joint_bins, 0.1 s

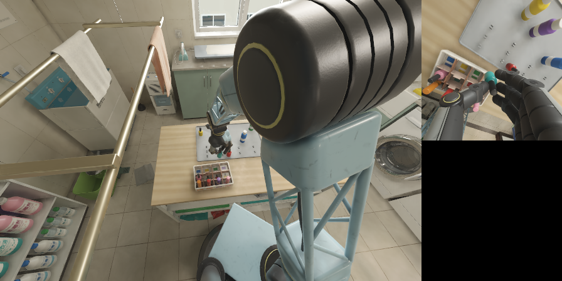R joints -67 26 -17 120 3 33 72, 421 429 177, 11 -3 -99, 92 -38 11, 12, tips 0 -18 176, 30 14 178, 0 18 179, -30 13 177. Torso joints 552. Base. Head 31 53. Camera 3 241 875, 51 31 -80, 51 -86 0

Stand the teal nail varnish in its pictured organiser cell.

118 125 128 135 126 124 138 0 128 128 128 128 128 128 128 128 128 128 128 128 128 128 128 128 128 128
